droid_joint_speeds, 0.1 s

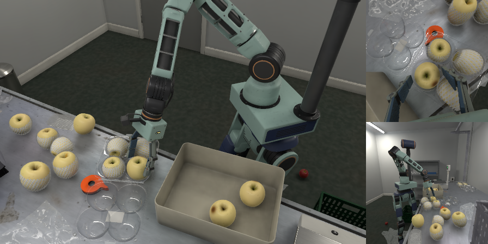R joints 43 48 65 122 99 -37 53, 521 98 71, 33 13 -93, 37 -93 0, 91. Torso joints 433. Camera 575 754 845, -22 -70 -68, -95 30 0

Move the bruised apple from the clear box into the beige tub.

[-0.03, 0.03, -0.02, -0.03, -0.01, -0.01, 0.00, 0.34, 0.001]
